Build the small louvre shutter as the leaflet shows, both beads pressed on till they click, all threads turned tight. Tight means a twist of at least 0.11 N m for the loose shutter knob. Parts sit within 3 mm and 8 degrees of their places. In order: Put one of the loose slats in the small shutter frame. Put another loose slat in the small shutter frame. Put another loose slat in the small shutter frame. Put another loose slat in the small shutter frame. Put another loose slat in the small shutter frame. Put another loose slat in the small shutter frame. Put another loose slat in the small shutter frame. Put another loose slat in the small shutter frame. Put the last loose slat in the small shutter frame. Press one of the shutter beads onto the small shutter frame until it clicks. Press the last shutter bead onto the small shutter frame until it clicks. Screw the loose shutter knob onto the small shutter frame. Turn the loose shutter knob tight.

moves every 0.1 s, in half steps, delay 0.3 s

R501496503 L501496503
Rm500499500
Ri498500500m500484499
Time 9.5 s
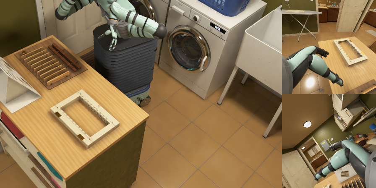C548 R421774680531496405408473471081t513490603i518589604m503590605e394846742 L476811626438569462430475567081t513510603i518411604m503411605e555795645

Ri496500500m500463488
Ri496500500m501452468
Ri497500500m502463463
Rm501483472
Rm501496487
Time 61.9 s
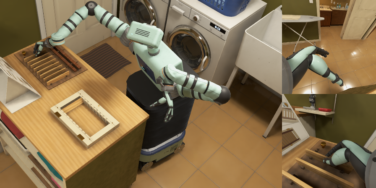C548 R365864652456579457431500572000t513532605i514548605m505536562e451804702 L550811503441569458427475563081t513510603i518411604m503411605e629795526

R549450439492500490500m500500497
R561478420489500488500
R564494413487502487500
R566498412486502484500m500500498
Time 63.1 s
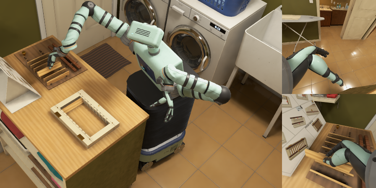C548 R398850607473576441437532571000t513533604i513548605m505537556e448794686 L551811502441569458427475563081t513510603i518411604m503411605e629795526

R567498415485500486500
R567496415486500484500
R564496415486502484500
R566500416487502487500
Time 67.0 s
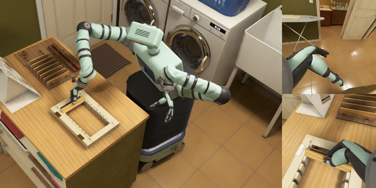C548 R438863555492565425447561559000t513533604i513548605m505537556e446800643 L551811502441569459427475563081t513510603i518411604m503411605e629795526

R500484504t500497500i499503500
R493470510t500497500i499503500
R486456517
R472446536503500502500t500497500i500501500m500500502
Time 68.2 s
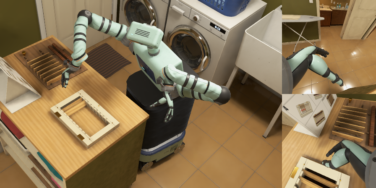C548 R422849575488568428443555561007t513526604i513553605m506538560e445794665 L551811502441569459427475563081t513510603i518411604m503411605e629795526

R440496585514502516500
R441496584515500517500
R441498584515500517500m500499501
R443498585514500516500
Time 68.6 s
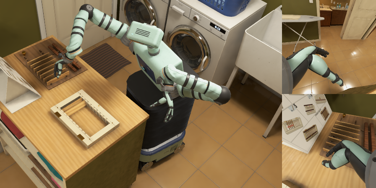C548 R408850594480573435438542566008t513525604i513553605m506538561e446793678 L551811502441569459427475563081t513510603i518411604m503411605e629795526

R442498586514500516500
R440498585514502516500
R441498584514502516500e512508534
R443498585514500516500
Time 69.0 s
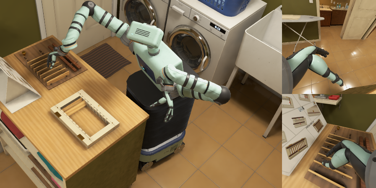C548 R395850613472577443433527569007t513525604i513553605m506537562e449795689 L551811502441569459427475563081t513510603i518411604m503411605e629795526

R444504583514500516500
R448522576512500515500
R456540564511500512500
R473546538
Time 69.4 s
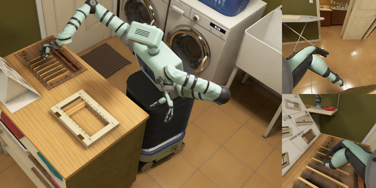C548 R381850632462579451431511571007t513525604i513553605m506537562e451798699 L551811502441569459427475563081t513510603i518411604m503411605e629795526

R491540513502502504500
R501522503
R504504500
hold
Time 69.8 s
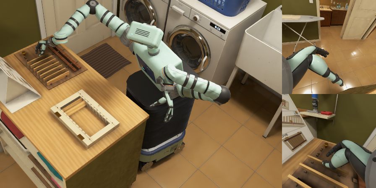C548 R371858645457579457430501572007t513525604i513553605m506537562e452802703 L550811503441569459427475563081t513510603i518411604m503411605e629795526

hold
hold
hold
R503498499
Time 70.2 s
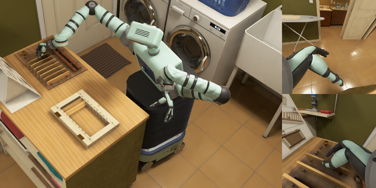C548 R371861645455579458431500572007t513525604i513553605m506537562e451803702 L551811503441569459427475563081t513510603i518411604m503411605e629795526

hold
R503496499
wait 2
R502512501t500502500i500498500
R502524501t500504500i500496500
R502516501i500496500
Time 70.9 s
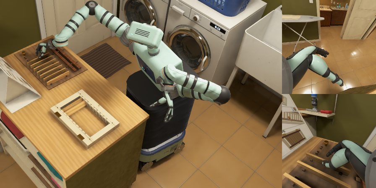C548 R371861645455579458431500572007t513525604i513553605m506537562e451803702 L551811503441569459427475563081t513510603i518411604m503411605e629795526

R503504502t500504500i501495500
Rt500504500i501495500
Ri501495500
Rt500504500i500495500
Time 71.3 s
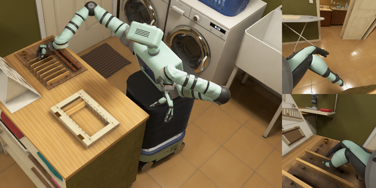C548 R371865645455579458431500572003t513528604i513550605m506537562e450804701 L550811503441569459427475563081t513510603i518411604m503411605e629795526

R500492500t500502499i500497499
R502474501t501505498i501495497m500500498
R504452498498500499500m500500497e508484503
R515432484497500498500t500509498i501493497e509478501
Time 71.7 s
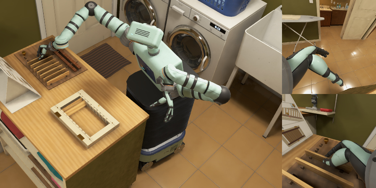C548 R371865645455579458431500572000t513530605i514546606m506537562e450804701 L551811503441569458427475563081t513510603i518411604m503411605e629795526

R529424466494500494500i501493498m500500497e506476494
R544448443492500490500t500507499m500500497e499476480
R557478423489500488500i501492498e489480465
R564494413487500487500
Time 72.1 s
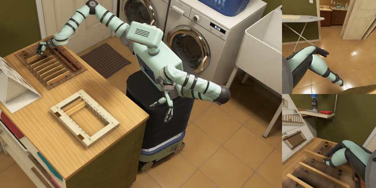C548 R372856644456579457431501572000t513531604i514546605m506537560e452801703 L550811503441569458427475563081t513510603i518411604m503411605e629795526

R565496414487502487500
R567496415488502485500
R567496415488500485500
R564498415487500487500
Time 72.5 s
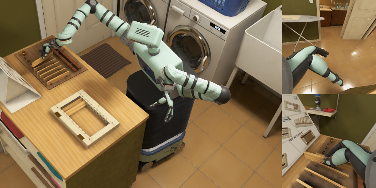C548 R384850628463578451432513572000t512531605i514546606m506537557e451797697 L551811502441569458427475563081t513510603i518411604m503411605e629795525

R564498415485500486500e490486439
R564498415486500484500
R566496416488500485500
R566498416487500487500t502507498m500500499
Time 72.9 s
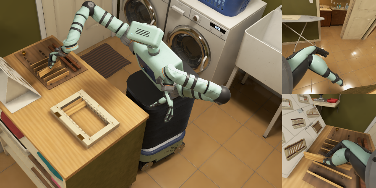C548 R398850609470577444434526571000t512531605i514545606m506537557e448794686 L551811502441569458427475563081t513510603i518411604m503411605e629795526

R564498415485500486500
R564498415486500484500
R564498415487500487500
R563498417487500487500
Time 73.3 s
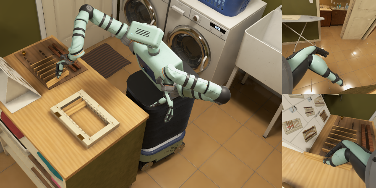C548 R413850589477574437439539568000t512531605i514545606m506537557e446792672 L551811502441569458427475563081t513510603i518411604m503411605e629795526

R565500418487500487500
R564510420487500487500
R558522428488500490500
R543530452493500493500
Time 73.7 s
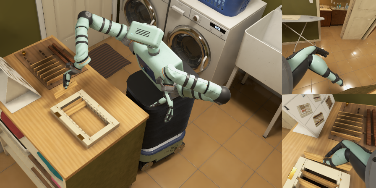C548 R427850570484570430444552564000t512531605i514545606m506537556e446793657 L551811502441569458427475563081t513510603i518411604m503411605e629795526

R525534476
R512520493
R502504501
hold
